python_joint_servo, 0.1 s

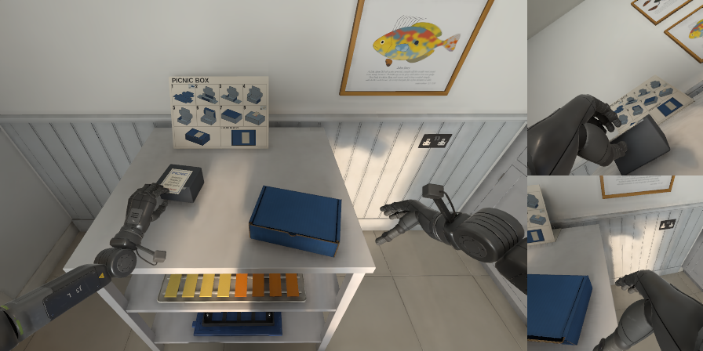R joints 29 60 -37 111 48 -50 77, 498 -252 991, 17 59 -79, 92 -37 -8, 96, tips 15 -12 123, 21 106 124, 4 107 125, -13 107 121, -28 104 102. L joints 21 51 -49 78 -101 -38 159, 581 364 939, 89 -8 -45, -45 4 -89, 24, tips 15 -27 125, 21 -66 126, 4 -66 125, -13 -67 121, -27 -69 110. Torso joints 389. Base. Head 6 41. Camera 75 9 1490, 76 7 -65, 10 -100 0
right.servo_j([0.500, 1.047, -0.637, 1.933, 0.844, -0.877, 1.351])
right.gripper.move(0.096)
right.move_thumb(0.015, -0.012, 0.123)
right.move_index(0.021, 0.106, 0.124)
right.move_middle(0.004, 0.107, 0.125)
right.move_ring(-0.013, 0.107, 0.121)
right.move_little(-0.028, 0.104, 0.102)
left.servo_j([0.374, 0.895, -0.852, 1.355, -1.760, -0.659, 2.774])
left.gripper.move(0.024)
left.move_thumb(0.015, -0.027, 0.125)
left.move_index(0.021, -0.066, 0.126)
left.move_middle(0.004, -0.066, 0.125)
left.move_ring(-0.013, -0.067, 0.121)
left.move_little(-0.027, -0.069, 0.110)
torso.move(0.389)
base.move(0.000, 0.000, 0.000)
head.move(0.097, 0.707)

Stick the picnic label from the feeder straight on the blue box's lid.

right.move_ring(-0.013, 0.106, 0.121)
left.servo_j([0.424, 0.853, -0.861, 1.296, -1.767, -0.627, 2.779])
left.move_index(0.021, -0.067, 0.126)
head.move(0.095, 0.707)
